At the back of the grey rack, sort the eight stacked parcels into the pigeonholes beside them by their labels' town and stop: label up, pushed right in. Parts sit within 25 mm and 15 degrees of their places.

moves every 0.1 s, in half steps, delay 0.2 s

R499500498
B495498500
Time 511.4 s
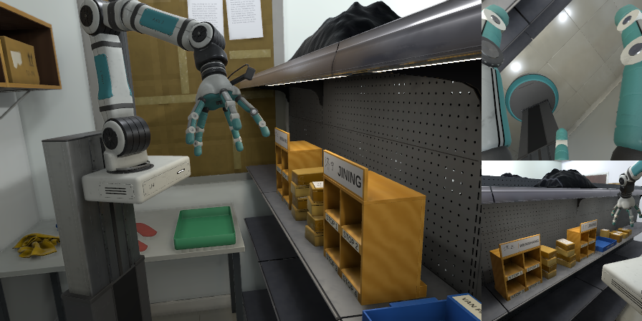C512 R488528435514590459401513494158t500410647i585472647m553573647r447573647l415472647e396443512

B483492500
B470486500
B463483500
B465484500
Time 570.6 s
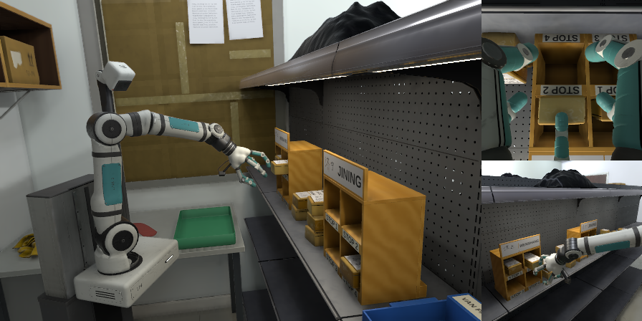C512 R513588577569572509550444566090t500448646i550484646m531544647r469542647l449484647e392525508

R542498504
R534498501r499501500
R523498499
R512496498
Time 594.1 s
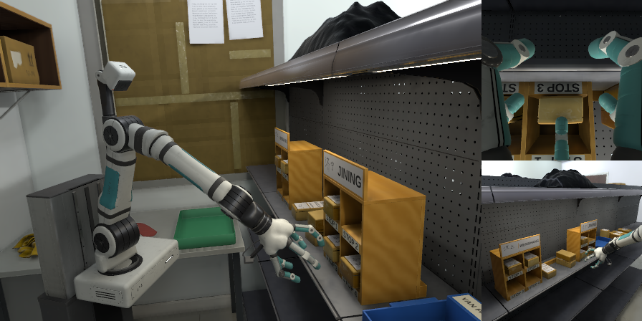C512 R532613458568572512549443566102t500442646i555482646m534547646r464549647l445482646e406527494

R504440584505490512500
R516438593503496516500
R525444593500502516500
R528448588497508515500
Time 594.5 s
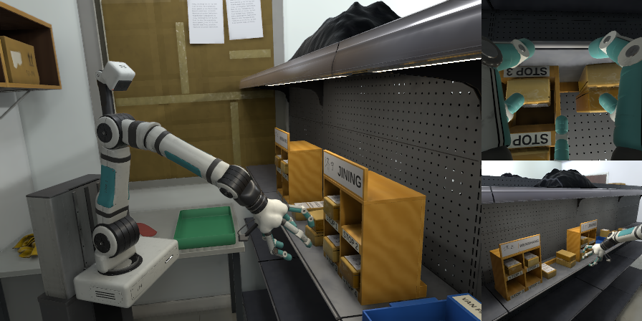C512 R532603473562576518549444567100t500442646i555482646m534547646r465547646l445482646e402526499

R533458571495510512500
R537472552494508508500
R534488532492504506500
R530498514494502505500
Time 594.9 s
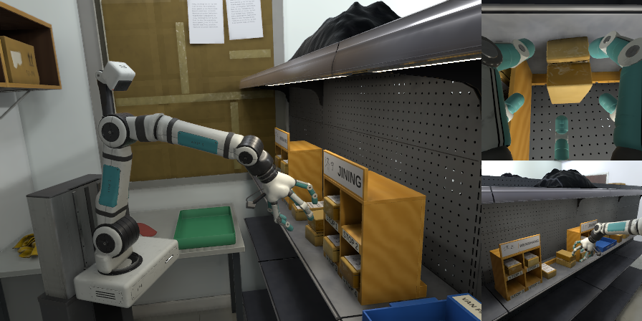C512 R539594491555583512558453566100t500442646i555482646m534547646r465547647l445482646e406527501

R520502502495500504500
R509502498
R502498499
R497498500500500500500
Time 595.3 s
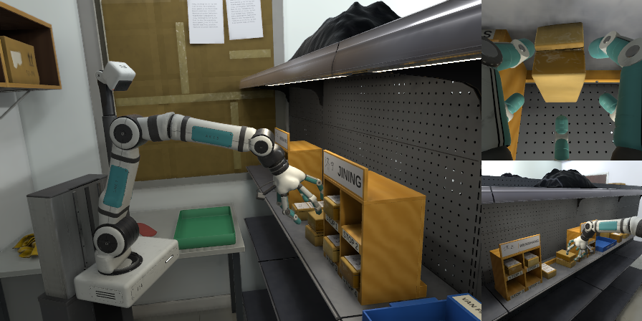C512 R545594494551586507561458568100t500442646i555482646m534547646r465547647l445482646e412528501

hold
hold
R497500497
R500504497
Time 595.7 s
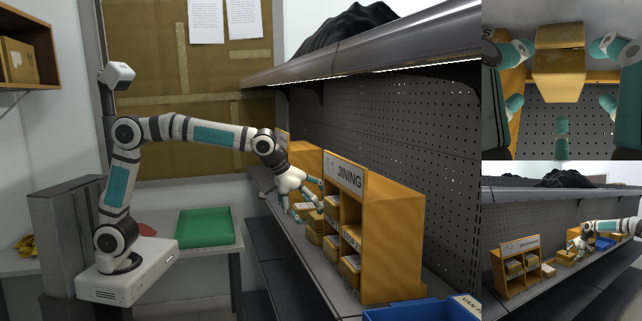C512 R545594494551586507561458568100t500442646i555482646m534547646r465547647l445482646e412528501

R505510496t500502500i498500500m499498500r501499500l502501500
R510520497500498500500t500505500i495502500m497496500r503496500l505502500
R516528497t500509500i492503500m495493500r505493500l508503500
R517530499t500510500i490503500m494491500r506491500l510503500
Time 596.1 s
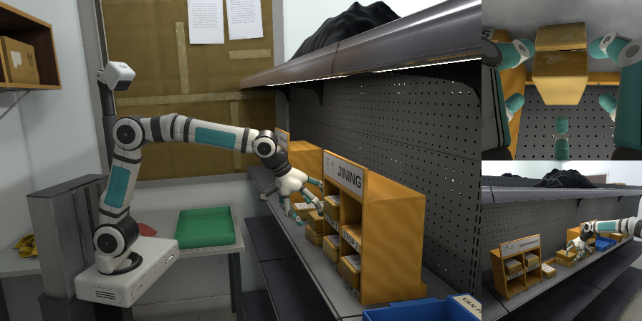C512 R547596494551586507560458568097t500444646i553483646m533545646r466546647l447483646e414529501

R514528501t500511500i489503500m493490500r507490500l511503500
R508520501t500511500i489503500m493490500r507490500l511503500
R506512501t500511500i489504500m500501500r507490500l500500501
R502508499i493502500m499499500l501501500
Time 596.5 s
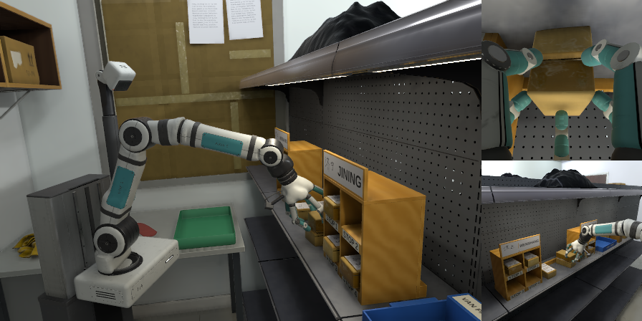C512 R550602494551586507560458568073t500458646i541486646m527537647r474536647l456485647e418530500

Rt500499499i498501499m496495498r503497498l506503498
Rt500499499i498501498m493492498r504494497l510504497
hold
hold
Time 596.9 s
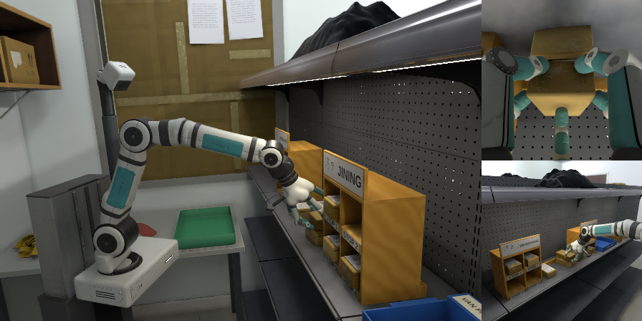C512 R551603494552585508560457568068t500462645i534489645m528537646r475534646l457485646e419530500

Rt500501499i498500499m493492498r505493498l509504498
Rt500502499i497501499m492491497r505493498l511505497
Rt500503499i496501499m491490497r506492498l512505497
Rt500503500i496501499m490489497r507491498l513506497
R496506498t500503499i496501499m489488496r507490497l514506496
Rt500503499i495502499m489487496r508490497l515507496
hold
Rr507491497
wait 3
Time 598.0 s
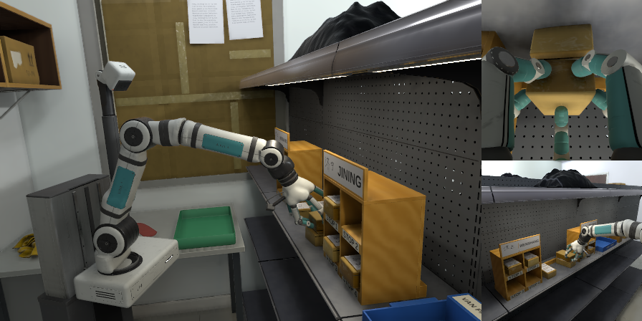C512 R551602494552585508559457568060t500468643i530489644m528535646r478530644l458484646e419530500

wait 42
R495502497
R492494496
R489480499
R483466501499504498500i496503498
R477460513501506494500l514508496
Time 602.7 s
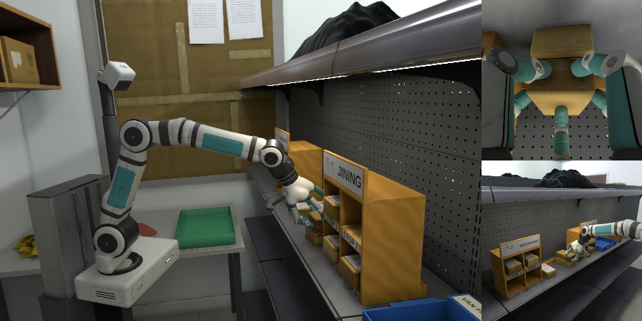C512 R550601494551585508560458568058t500468643i530489644m528534646r479528644l459483646e418530500

R473464530501508492500
R460470546501500494500i495503498
R446478560503492497500
R431492561506484501500
